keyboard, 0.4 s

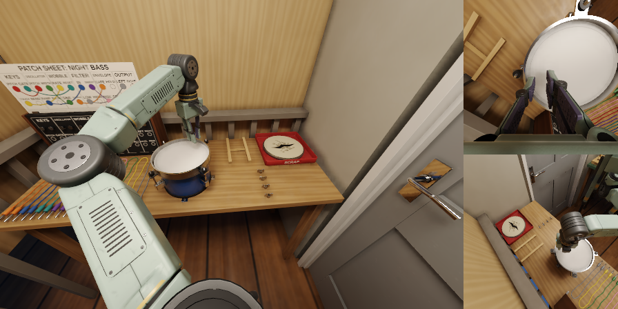R -150 335 534, -1 100 0, -63 0 -77, 20. Head -16 39. Camera 532, 0 63 78, 100 0 0

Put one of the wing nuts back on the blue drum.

> d105 f5 s22 q16
